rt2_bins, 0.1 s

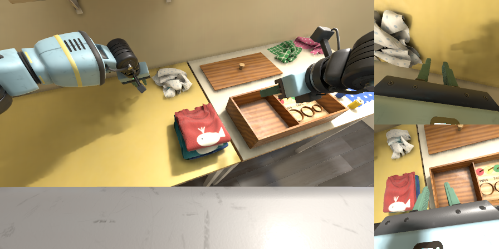R 493 -248 217, 54 19 -82, 34 -94 0, 38. L 685 210 76, 44 7 -90, -28 96 -7, 29. Base. Head 0 58. Camera 190 0 515, 53 0 -85, 0 -100 0

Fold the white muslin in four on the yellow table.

0 128 128 128 128 128 128 166 128 128 128 128 128 128 188 133 140 124 128 128
